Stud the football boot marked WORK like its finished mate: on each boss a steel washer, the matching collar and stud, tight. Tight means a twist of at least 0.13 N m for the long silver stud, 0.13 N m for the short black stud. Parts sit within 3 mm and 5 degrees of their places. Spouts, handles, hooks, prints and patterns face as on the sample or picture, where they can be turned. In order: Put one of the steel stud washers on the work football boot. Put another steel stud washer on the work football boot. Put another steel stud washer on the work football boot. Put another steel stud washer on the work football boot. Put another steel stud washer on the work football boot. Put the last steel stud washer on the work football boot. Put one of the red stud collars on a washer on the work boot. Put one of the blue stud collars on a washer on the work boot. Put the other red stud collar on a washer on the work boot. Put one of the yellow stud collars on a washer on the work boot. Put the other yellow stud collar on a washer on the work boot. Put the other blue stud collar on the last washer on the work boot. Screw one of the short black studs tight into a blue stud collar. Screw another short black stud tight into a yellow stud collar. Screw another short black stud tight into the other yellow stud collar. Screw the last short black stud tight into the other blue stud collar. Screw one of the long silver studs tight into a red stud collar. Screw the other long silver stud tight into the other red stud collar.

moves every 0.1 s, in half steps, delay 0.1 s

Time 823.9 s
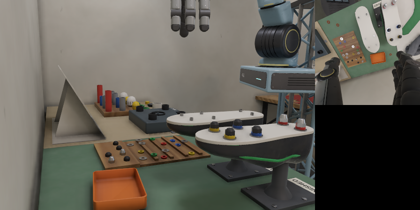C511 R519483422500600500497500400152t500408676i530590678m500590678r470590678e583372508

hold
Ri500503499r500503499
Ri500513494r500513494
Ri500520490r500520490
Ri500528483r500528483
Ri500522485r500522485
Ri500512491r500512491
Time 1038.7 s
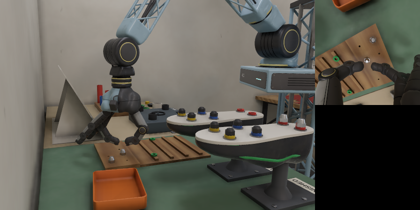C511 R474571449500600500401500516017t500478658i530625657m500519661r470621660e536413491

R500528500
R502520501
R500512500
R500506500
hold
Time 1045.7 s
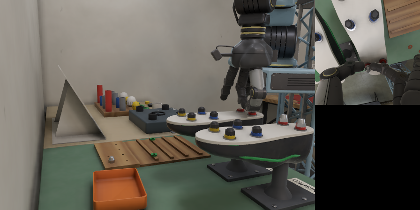C511 R562535423500600500499500600015t500481658i530624657m500520661r470624658e604376482

R547500511
R512500519m500496498
R474500522
R453500505
R454504492m500501500
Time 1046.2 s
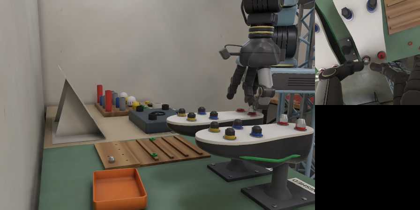C511 R563534425500600500499500600014t500478659i530624657m500516660r470624657e605375484

R488502481t500504498
R525500480t500502499
R546498496
R547500511t500500501m500496499
R511500520t500499500m500495499
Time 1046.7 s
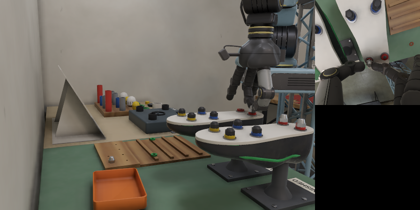C511 R567535423500600500499500600013t500482658i530624657m500518660r470624657e607375483

R474500522
R453500505m500499500
R454502492t500503499
R488502481t500504498m500501500
R527500481t500502499
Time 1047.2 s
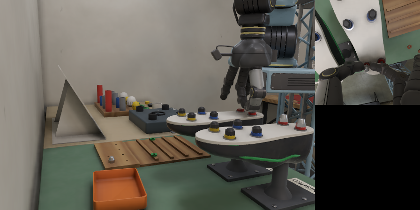C511 R560535424500600500499500600012t500480658i530624657m500516660r470624657e604376483

R549498496t500501500
R550500510
R531500511m500495498
Rm500497499
Rm500499500
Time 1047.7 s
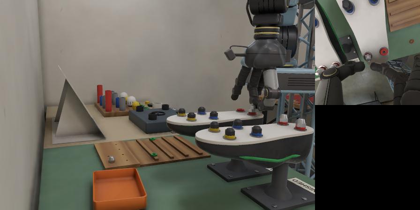C511 R569535424499600500499500600012t500481658i530624657m500517660r470624657e608374484

hold
R496500502
R480500511
R460500516
R450500506
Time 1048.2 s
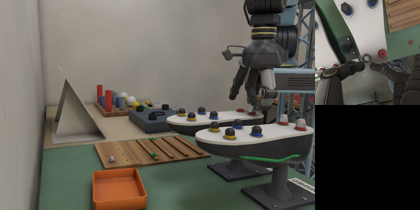C511 R566535425500600500499500600013t500480659i530624657m500516660r470624657e607374484

R454502492
R488502481t500504498
R528500479
R548500497
R548500514
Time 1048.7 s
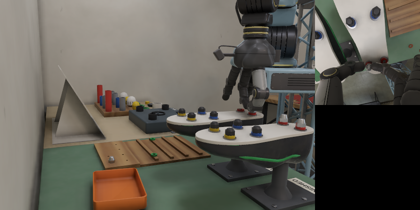C511 R564535423500600500499500600015t500481658i530624657m500519661r470624657e606375482

R511500520
R474500522
R450500506e468506500
R454504492e468512491
R488502481e489508487
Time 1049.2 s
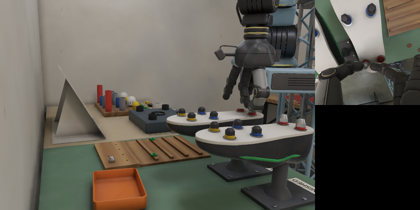C511 R561535425500600500499500600014t500479659i530624657m500517660r470624657e604375484

R528500479e512502491
R547498495e521494503
R546500513e521490512
R511502520e506492513
R474500522e488498509
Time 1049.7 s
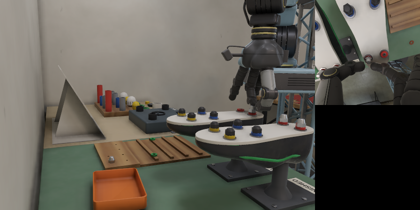C511 R567535425499600500499500600012t500481658i530624657m500517660r470624657e606374484

R450500506e476506498
R453502494t500503499e477512487
R488502481t500504498e495508485
R525500480e512502491
R546498496t500501500e521494503
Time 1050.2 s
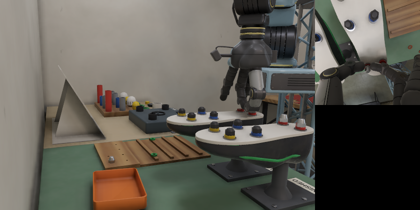C511 R561535423500600500499500600015t500481658i530624657m500520661r470624657e603376482

R546500513e521490512
R513502521e506492513
R474502522e489498507
R450500506
R453502494
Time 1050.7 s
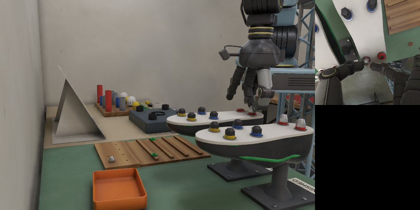C511 R564535425499600500499500600015t500478660i530624657m500517660r470624657e605374485

R488502481t500504498
R528500479
R549500496t500500499
R546500513
R511500520
